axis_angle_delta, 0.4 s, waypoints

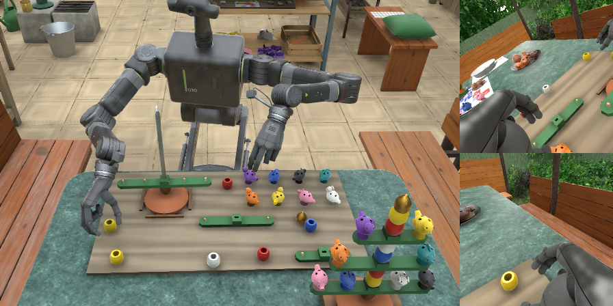R 778 -146 87, 42 46 -78, 75 -66 1, 51, tips 15 14 124, 24 80 125, 6 80 125, -10 40 66, -22 39 60. L 544 249 183, 14 -22 -97, -97 15 -17, 41, tips 15 -19 124, 24 -75 125, 7 -75 125, -10 -41 66, -22 -39 59. Base. Camera 1520 297 999, -77 -10 -63, -14 99 2

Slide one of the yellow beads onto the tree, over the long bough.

right position: 3.3 2.1 -1.6; rotation: 0.14 -0.15 -0.98 7.6; gripper: 5.2; thumb: 0.0 0.0 0.0; index: 0.0 0.1 0.0; middle: 0.0 0.1 0.0; ring: 0.0 0.0 0.0; little: 0.0 0.0 0.1
left position: 0.0 1.2 0.2; rotation: 0.78 0.30 -0.55 0.5; gripper: 4.2; thumb: 0.0 0.0 0.0; index: 0.0 0.0 0.0; middle: 0.0 0.0 0.0; ring: 0.0 0.0 -0.1; little: 0.0 0.0 0.0
base: 0.0 0.0 0.0
